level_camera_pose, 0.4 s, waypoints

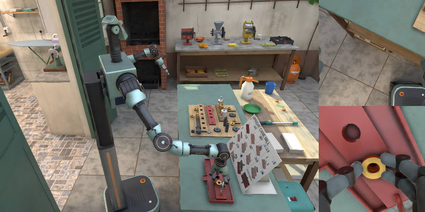R 304 1053 826, 3 100 -3, 82 -4 -56, 21, tips 0 -19 145, 12 19 146, -12 19 145. L 25 790 1859, 41 90 15, 34 0 -94, 126, tips 0 75 145, 12 -74 147, -12 -74 147. Base. Camera 1100, -2 53 85, 100 4 0
R576763457503600497582496444021t500500500i500500500m500500500 L506698715541590515534500406126t500500500i500500500m500500500 B500500500

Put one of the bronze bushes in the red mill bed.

R576764457503600497582496444028t500496500i500504500m500504500
